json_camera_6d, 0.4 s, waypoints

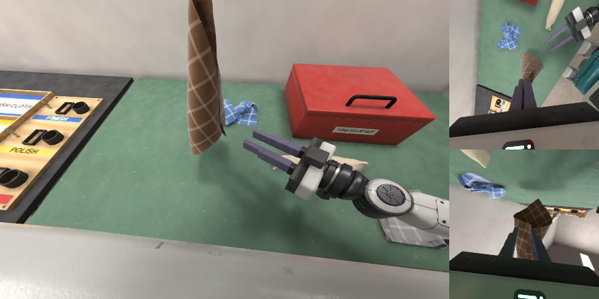R 72 -24 396, -78 -43 45, -62 64 -46, 32. L -26 -240 206, -19 47 86, 38 85 -38, 2. Base. Head 6 54. Camera 1268, 0 -58 -81
{"right": {"position": [0.072, -0.024, 0.396], "rotation": [0.091, 0.638, 0.765, -0.622, 0.637, -0.456], "gripper": 0.032}, "left": {"position": [-0.026, -0.240, 0.206], "rotation": [0.906, -0.257, 0.336, 0.379, 0.845, -0.377], "gripper": 0.002}, "base": [0.000, 0.000, 0.000], "head": [0.101, 0.949]}

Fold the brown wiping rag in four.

{"right": {"position": [0.058, -0.015, 0.399], "rotation": [0.069, 0.630, 0.774, -0.680, 0.597, -0.426], "gripper": 0.032}, "left": {"position": [-0.026, -0.240, 0.206], "rotation": [0.839, -0.380, 0.390, 0.512, 0.795, -0.326], "gripper": 0.000}, "base": [0.000, 0.000, 0.000], "head": [0.109, 0.939]}
